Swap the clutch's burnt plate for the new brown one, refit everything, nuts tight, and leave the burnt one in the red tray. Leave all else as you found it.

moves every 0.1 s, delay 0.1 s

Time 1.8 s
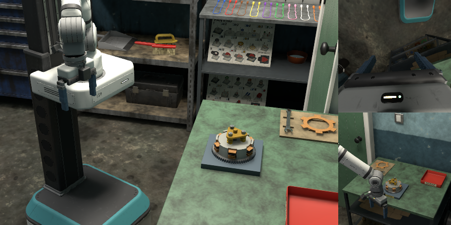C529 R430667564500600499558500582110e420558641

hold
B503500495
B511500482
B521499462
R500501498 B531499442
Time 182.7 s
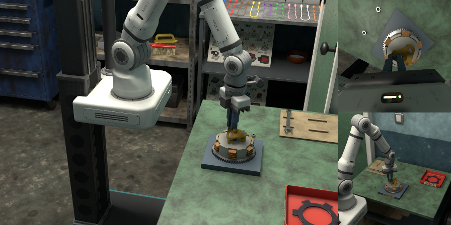C529 R553697576500600500535500406012e506565608

R500500501500541500500
R500500501500524500500
R500500500500510500500
hold
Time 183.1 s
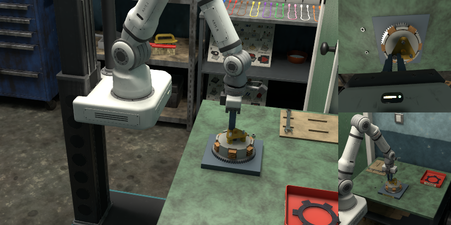C529 R553697576501600500479500402012e506565608

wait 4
R500501500
hold
hold
R500501500500500500510
R500501500500500500504
hold
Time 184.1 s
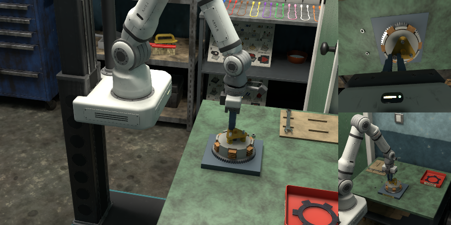C529 R553697576500600500477500403012e506565608

hold
hold
hold
R500493500500499500506
R501487501500496500500
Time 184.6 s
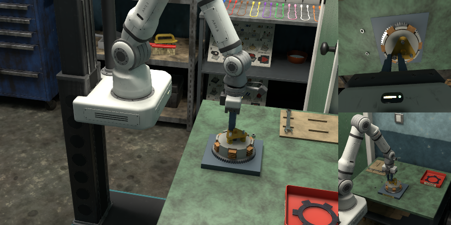C529 R553698576500600500477500403016e507565607

R506484506500479500500
R513485511500461500500
R520491519500448500500
R525497525500443500500
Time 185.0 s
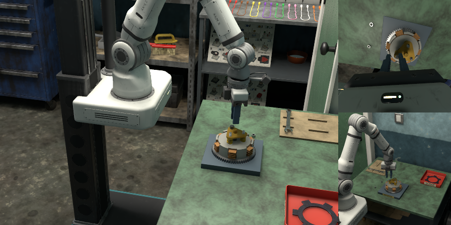C529 R556692580500600500514500401022e504563611

R528500528500441500500
R529500528500441500500
R527501528501441500500
R525504526501441500500
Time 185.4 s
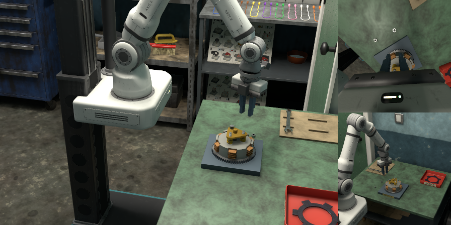C529 R568691591500600499582500443022e509565615

R522509521501440500500
R518515517501440500500
R512522512501441499500
R507529508500441499500
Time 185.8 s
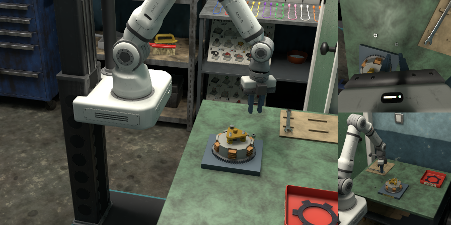C529 R576696599500600500597500524022e517568618

R503534504500441500500
R501536501500443500500
R500530500501454500500
R499521500500467500500
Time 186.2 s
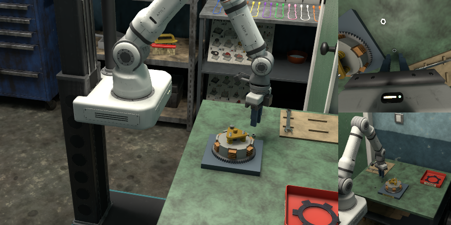C529 R578710601500600500550500587022e526574617

R499511500500482500500
hold
hold
hold
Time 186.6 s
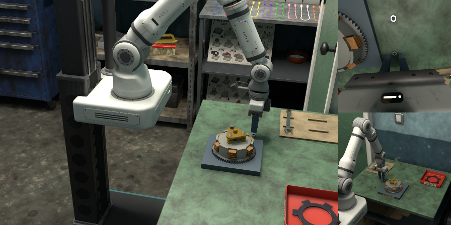C529 R577714601500600500529500596022e530578615

hold
hold
R500504500
R500510500
R500514500
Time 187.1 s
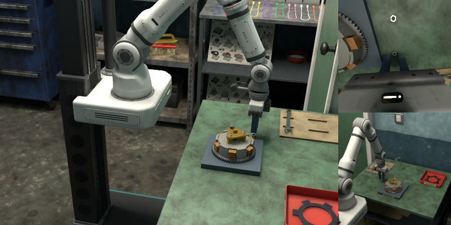C529 R577715601500600500529500596022e530578615

R500514500
R499512500
R499509500
R500505500
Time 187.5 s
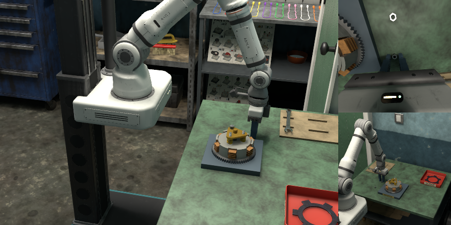C529 R577721601500600500529500596022e533581614

hold
R500500500
hold
R500500500500500500478
hold
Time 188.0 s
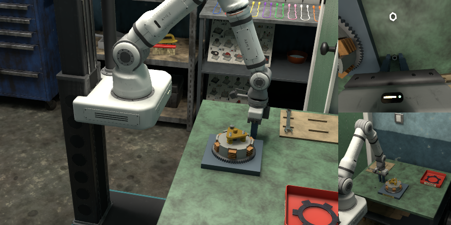C529 R577721601500600500529500596022e534582614

hold
hold
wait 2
R499492500500496500500
R500482500500490500500
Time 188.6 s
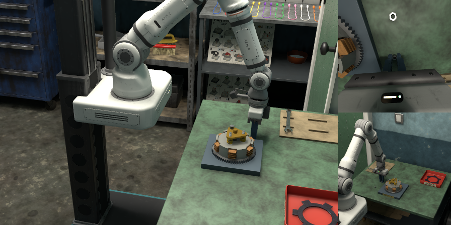C529 R578721601500600500529500596012e534582614

R500468500500474499500
R500459500500458500500
R499454499500448500500
R498456496500445500500
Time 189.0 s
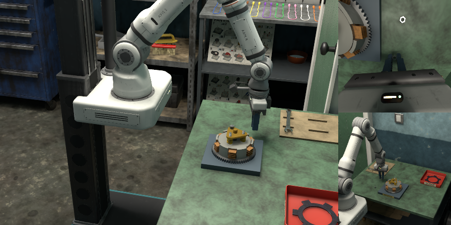C529 R577710601500600500496500600012e527575616

R495463490500444500500
R492470483500444501500
R488480474500445501500
R484489466500445500500
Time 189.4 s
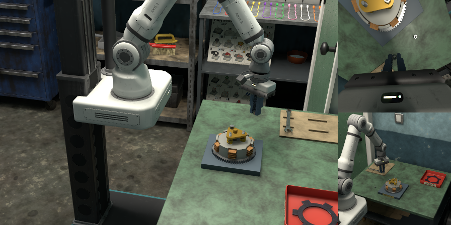C529 R575694597500600500426500568012e516568617

R480496460501444500500
R479499457500444500500
R479500457500445500500
R480501460500448500500
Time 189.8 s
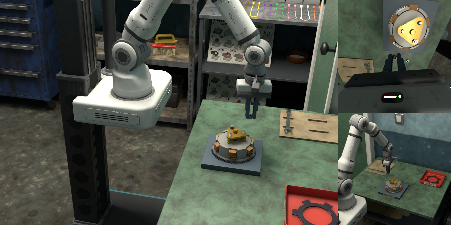C529 R568691582500600501400500496012e511566611

R485504470500461500500
R491507482499476500500
R497506493499489500500
R499502498
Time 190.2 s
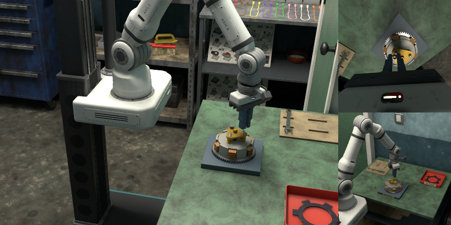C529 R562693569500600500417500444012e509567605

hold
hold
R500503501
R499507501
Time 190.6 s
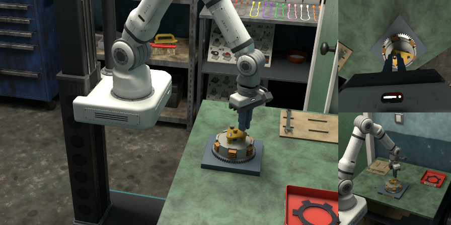C529 R561694568500600500419500441012e510568605

R499509501
R500507500
R500504500
hold
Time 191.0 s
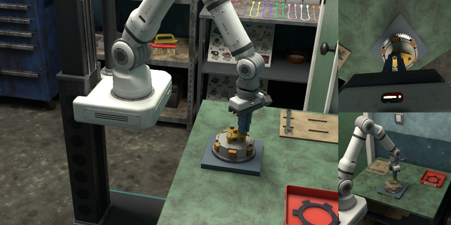C529 R561697568500600500419500441012e511569604

hold
R499501500500514500500
R499501500500530500500
R499501500500545500500
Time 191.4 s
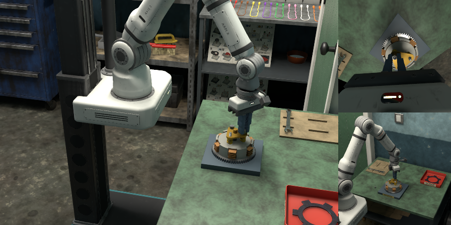C529 R561697568500600500412500452012e511569604

R499501500500553500500
R499501500500558500500
R499501500500560500500
R499501500500560501500
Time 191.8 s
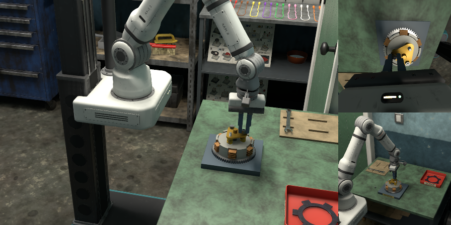C529 R561697568501600500403501523012e511569603

R499501500500560501500
R499501500500560500500
R499501500500560500500
R499501500500559501500
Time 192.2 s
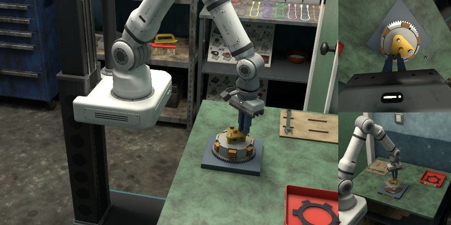C529 R561697568501600500453500588012e511569603

R499501500500559501500
R499501500500560501500
R499501500500560500500
R499501501500560500500
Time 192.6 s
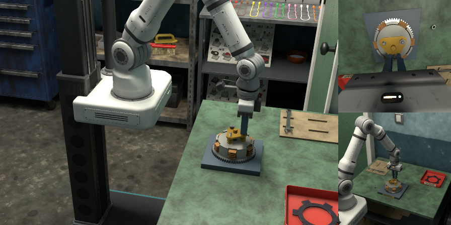C529 R561697568500600500533500594012e511569603

R499501501500559501500
R499501501500559501500
R499501501500559500500
R499501501500559500500
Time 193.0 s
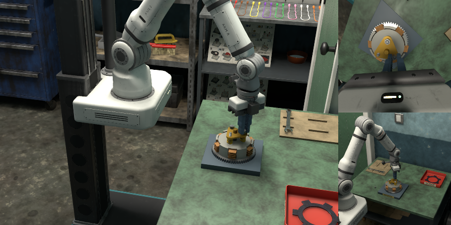C529 R561697568500600500592500539012e511569603

R499501501500560500500
R499500501500560500500
R499500501500559500500
R500500501500559500500
